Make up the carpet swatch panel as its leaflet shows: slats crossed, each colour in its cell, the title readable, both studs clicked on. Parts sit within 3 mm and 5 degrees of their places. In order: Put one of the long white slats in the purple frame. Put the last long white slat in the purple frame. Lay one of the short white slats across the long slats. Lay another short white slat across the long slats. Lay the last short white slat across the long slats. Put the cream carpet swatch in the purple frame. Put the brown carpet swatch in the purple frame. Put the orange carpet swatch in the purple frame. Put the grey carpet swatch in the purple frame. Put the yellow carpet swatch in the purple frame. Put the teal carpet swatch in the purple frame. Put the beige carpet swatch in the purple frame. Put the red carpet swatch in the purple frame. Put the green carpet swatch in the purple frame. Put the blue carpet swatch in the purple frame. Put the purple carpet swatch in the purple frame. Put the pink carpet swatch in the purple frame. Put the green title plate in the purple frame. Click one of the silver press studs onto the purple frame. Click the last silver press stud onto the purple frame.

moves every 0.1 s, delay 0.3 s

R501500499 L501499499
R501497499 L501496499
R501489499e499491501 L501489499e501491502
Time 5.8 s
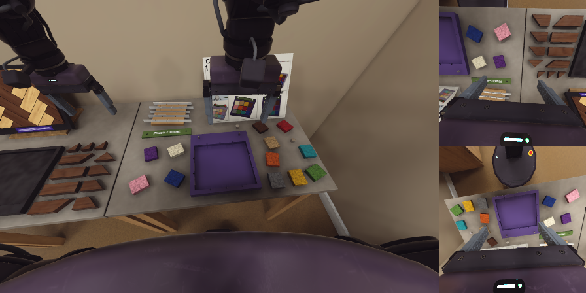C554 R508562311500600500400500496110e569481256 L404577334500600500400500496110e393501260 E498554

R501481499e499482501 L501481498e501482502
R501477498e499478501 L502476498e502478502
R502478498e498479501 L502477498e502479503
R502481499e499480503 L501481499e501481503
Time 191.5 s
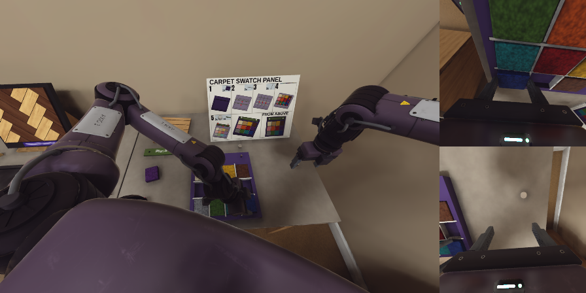C555 R579629316500600500600500507083e611531255 L525647286549587502492502600063e430565328 E522555

L500499499
hold
L500500499500500500514
L499500499500500500508
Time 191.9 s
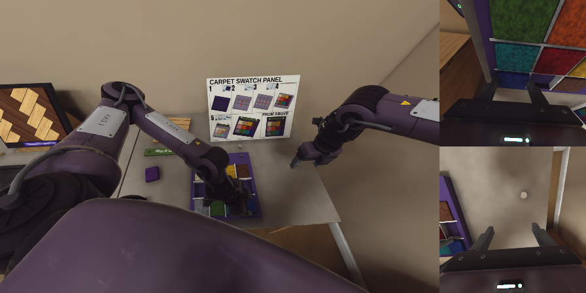C555 R579629316500600500600500507083e611531255 L525647286548588504492500600063e434565329 E522555

hold
hold
hold
hold
R503499498 L500495499
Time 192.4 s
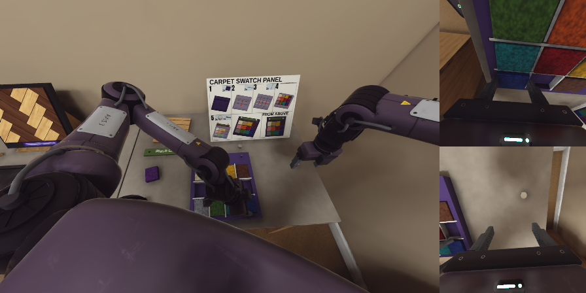C555 R579629316500600500600500507083e611531255 L525647286548588503492500600063e434565329 E522555

R510499496 L500487499e504489502
R521500493 L500478499
R533500490 L500470499
R541499488 L499475499
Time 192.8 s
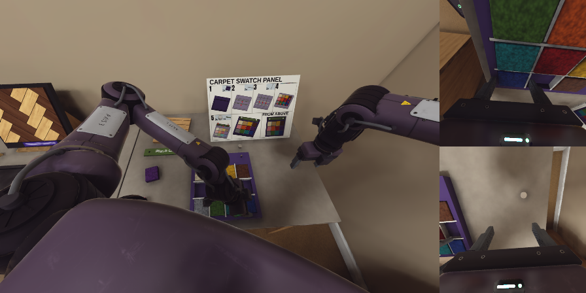C555 R580629316500600500600500507083e611531254 L525647286548588503492500600071e434565329 E522555

R544499487 L499491499
R541499488
R535499490
R527499492e503498491
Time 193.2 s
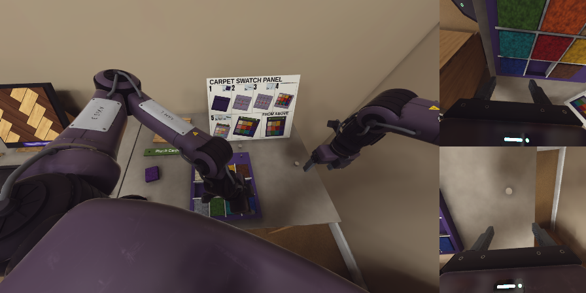C555 R593629312499600500600501507083e616532247 L525636286548588503492500600071e435557330 E522555

R518499494 L499500499
R510499496 L499500499
R504499498
hold
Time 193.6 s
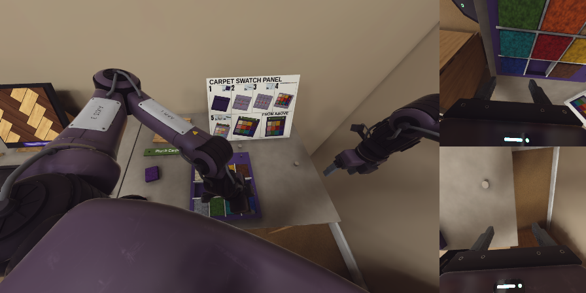C555 R609629308499600500600501507083e619532239 L524636286548588503492500600071e435558330 E522555

hold
hold
hold
R498499499
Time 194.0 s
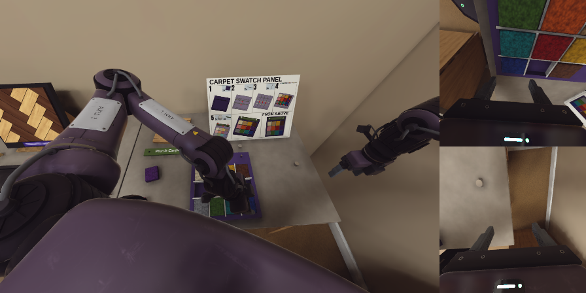C555 R612629307499600500600501507083e620532238 L525636286548588503492500600071e435558330 E522555

R497499499
R497499500
hold
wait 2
B500499503
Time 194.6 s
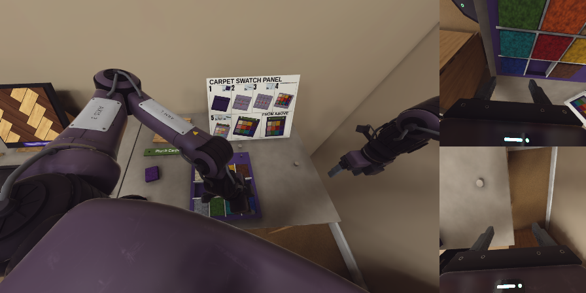C555 R612629307500600500600500507083e620532238 L525636286548588504492500600071e435558330 E522555

B499497513
B497493528
B496489543
B495486555
B494483563
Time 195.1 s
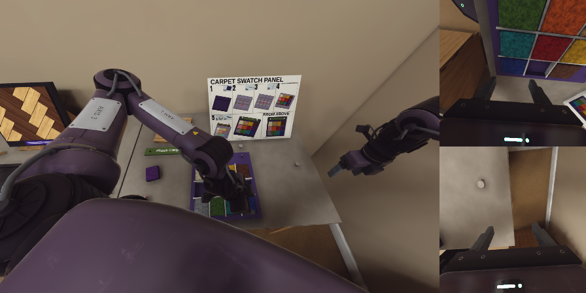C555 R612629307500600500600500507083e620532238 L525636286548588503492500600071e435558330 E522555

R499499499 B494482567
B494482568
B494483565
B495485559
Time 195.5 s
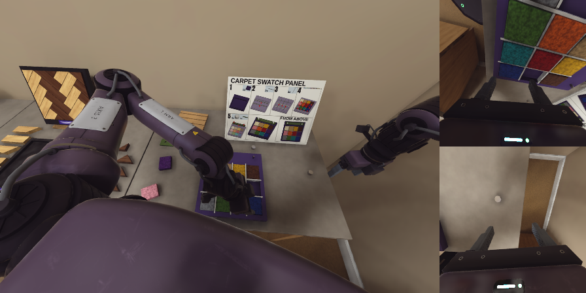C555 R612629307500600500600500507083e620532240 L525636286548588503492500600071e433558328 E522555

B496488549
B496491536
B498495521
hold
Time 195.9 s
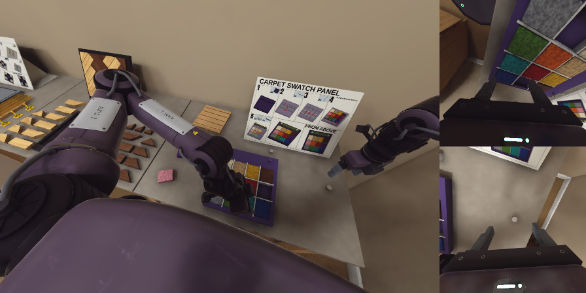C555 R611629307500600500600500507083e620532238 L525636286548588504492500600071e435558330 E522555

hold
hold
hold
hold
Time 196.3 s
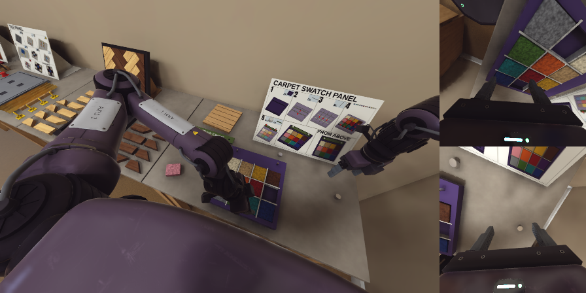C555 R611629307500600500600500507083e620532239 L525636286548588504492500600071e435558330 E522555

E495500
E474497
E445493
E423490
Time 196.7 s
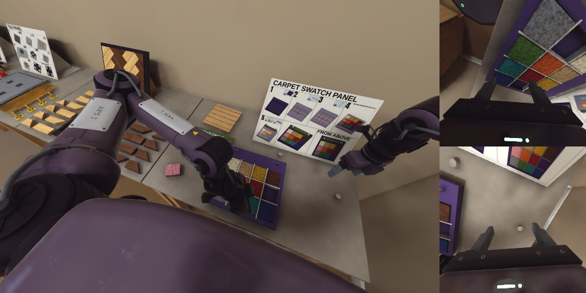C555 R612629307500600500600500507083e620532238 L525636286548588503492500600071e435558330 E522555

E421489
E442492
hold
hold
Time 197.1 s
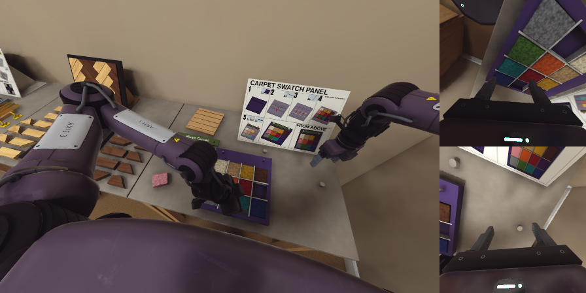C554 R595629327500600500597500526083e616532260 L514637290546588512474500597071e418558316 E511553

hold
hold
hold
hold
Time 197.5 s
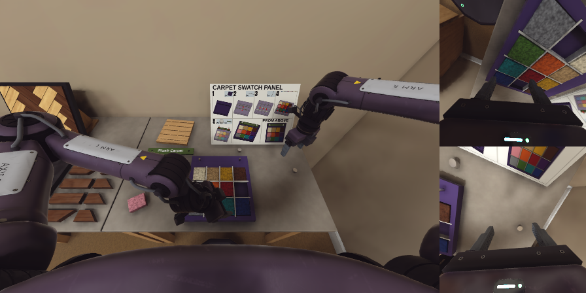C552 R575630344500600500590500544083e608533283 L502637292543588521455500590071e403559298 E500552

L491499503499501501513
L481499508499501503500
L468498513498502505500
L458498518497503506500
L454497521497503507500
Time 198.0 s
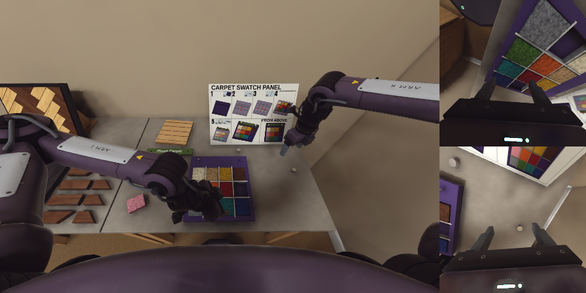C552 R574630344500600500590501544083e608533283 L499637293542589520456500590071e400558297 E499552

L453497521497503508500e476486476
Re498501503 L452498521497503508500e481487476
L452498522497503508500e483490479
L453498522497503508500
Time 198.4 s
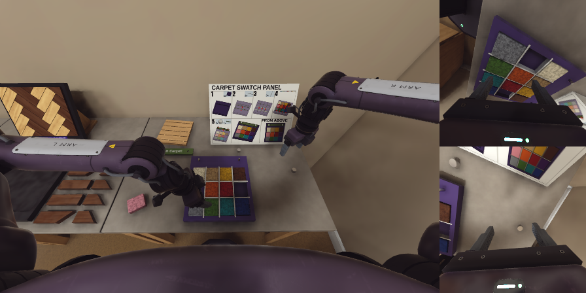C552 R574630344500600500590500544083e608533283 L482636301533593515460500592084e388554287 E499552

L453497522497503508500
L452498521497503508500
L452498522497504508500
L452499522497504508500
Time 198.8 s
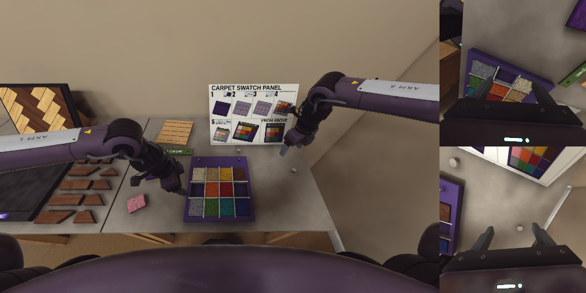C552 R574630344500600500590500544083e608533283 L460636311523597509464500593084e380550277 E499552

L453499522498503509500e501493501
L455500521498503509500e503492504
L458500520498503508500
L466503515499502506500
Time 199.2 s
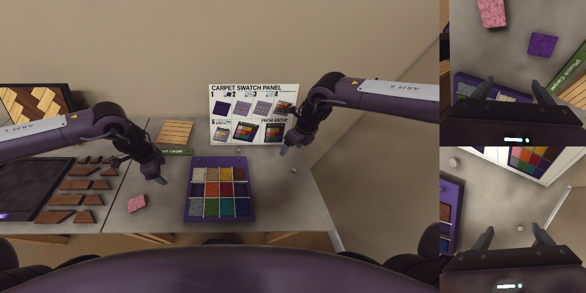C552 R574630344500600500590500544083e608533283 L439635321512599503470501595084e377548272 E499552

L476505510500501504500
L488508504500501503500
L497509500
L501508499
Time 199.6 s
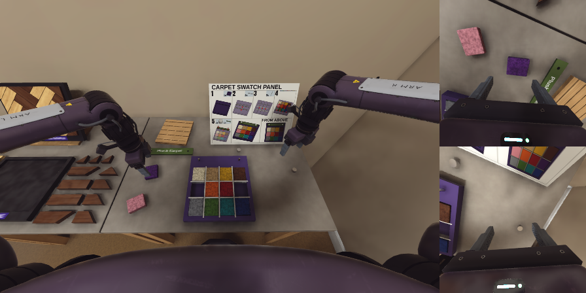C552 R574629344500600500590500544083e609533283 L422636329502600500473500596084e378545273 E499552

L501506500
L500504499
L500502499
hold
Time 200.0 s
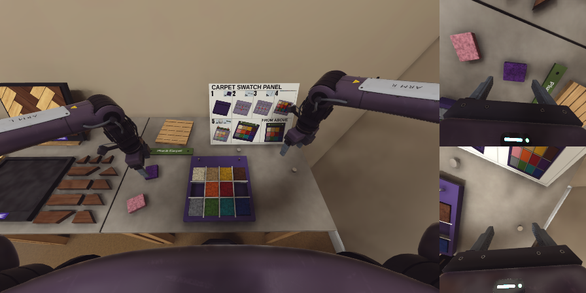C552 R574629344500600500590500544083e609533283 L420639330500600500474500597084e379547274 E499552

hold
L499506500
L498514501
L498520501500501500500
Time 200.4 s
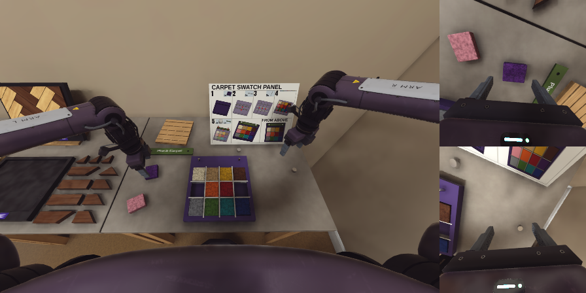C552 R574629344500600500590500544083e609533283 L420640330500600500474500597084e379547274 E499552

L498523500
L499520500
L500513499
L500506498
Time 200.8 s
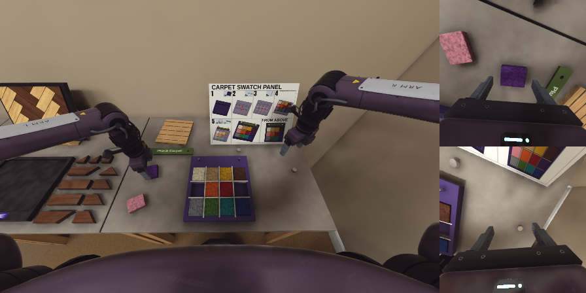C552 R574629344500600500590500544083e609533283 L420647331500600500475500597084e379549276 E499552

hold
hold
L500499500500500500467
hold
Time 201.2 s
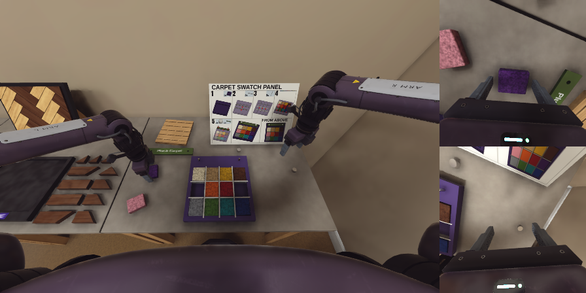C552 R574629344500600500590500544083e609533283 L419653331500600500475500597084e380552277 E499552

L501499499
hold
hold
hold
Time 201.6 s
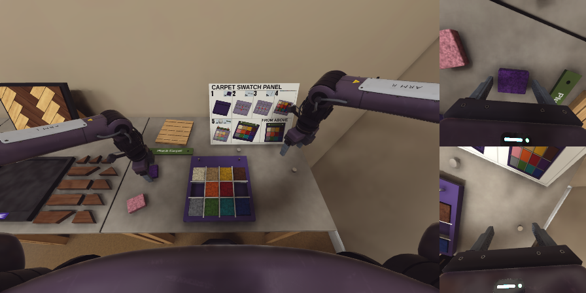C552 R574629344500600500590500544083e609533283 L419653331500600500475500597079e380552277 E499552

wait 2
L501491499e500493501
L504482498
L518477495501502499500
L534478491501503499500
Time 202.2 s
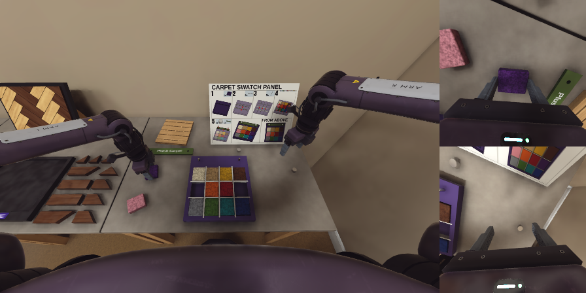C552 R574629344500600500590500544083e609533283 L420653331500600500475500597064e380552277 E499552

L544482490501503500500
L548487489501503500500
L549491488500503499500e520496523
L548492488500503499500e524495525
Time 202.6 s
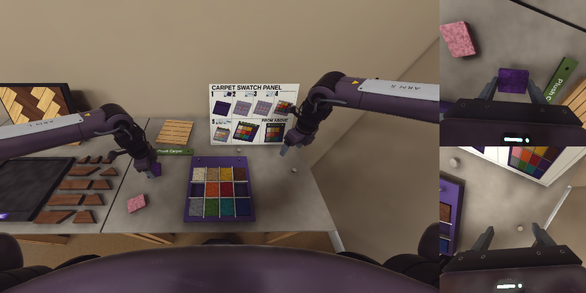C552 R575630344500600500590500544083e609533283 L428645329501600501477499597064e381549278 E499552

L548493488501504499500e524497524
L549495488502504499500e529499525
L549496488501503499500e532500525
L550496488501503498500e536495524
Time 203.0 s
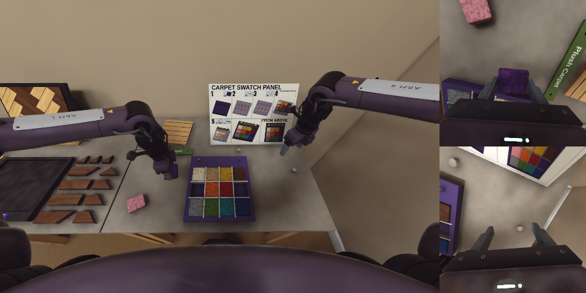C552 R574630344500600500590500544083e608533283 L449640325501600502482498598064e389547287 E499552

L549497488501503498500e539489522
L548497488501503499500e540492520
L548498489501504499500
L549498488501504499500
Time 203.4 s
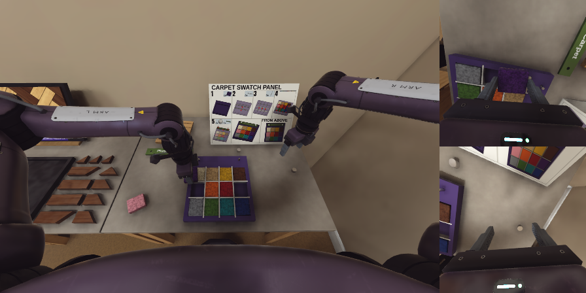C552 R574630344500600500590500544083e608533283 L471638320503600504487496599064e402545298 E499552

L549499488501503499500
L548500488501503498500
L546502488501503498500e543503506
L543502489501503499500
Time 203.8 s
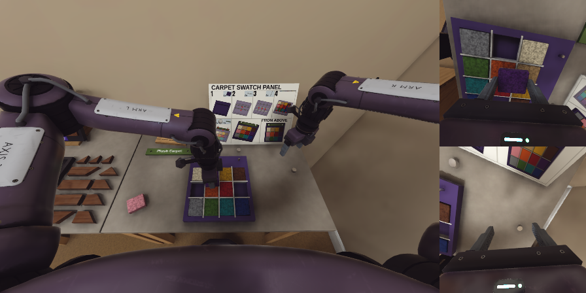C552 R574629344500600500590500544083e608533283 L493637315504600505492495600064e421544306 E499552

L534503492501502499500
L523505494501502499500
L511508496
L502509498
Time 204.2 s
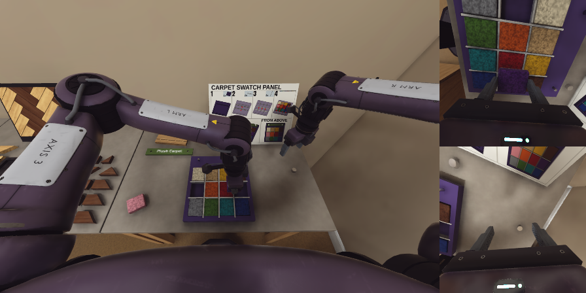C552 R574629344500600500590500544083e608533283 L514638310506600506497494600064e440545309 E499552

L498507499
L498505499
L499504499
L500503499
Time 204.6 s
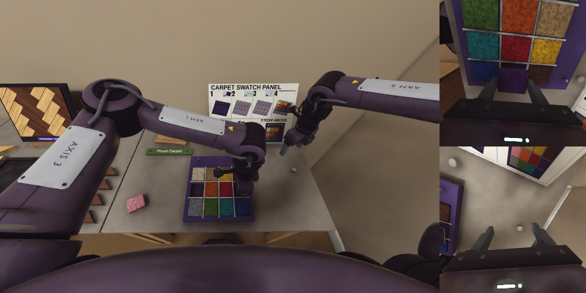C552 R574629344500600500590500544083e608533283 L520642309506600507499493600064e447548309 E499552

hold
hold
hold
hold
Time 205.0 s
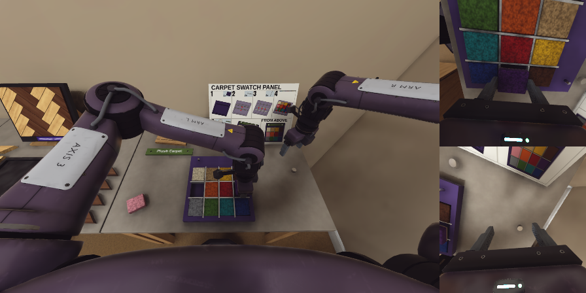C552 R574629344500600500590500544083e608533283 L520644309507600507499493600064e447549309 E499552

hold
L498499499
hold
hold
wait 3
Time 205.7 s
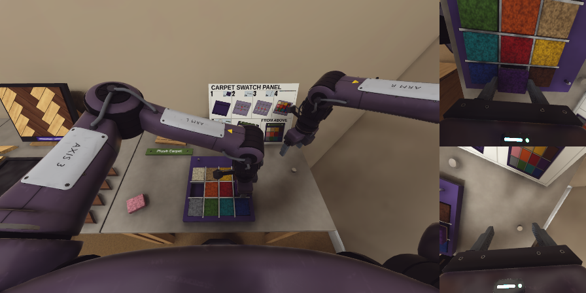C552 R574629344500600500590500544083e608533283 L520644309507600507499493600064e447549309 E499552

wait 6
L498497499
L497495498
L495495497
L494497497
hold
L498499499
hold
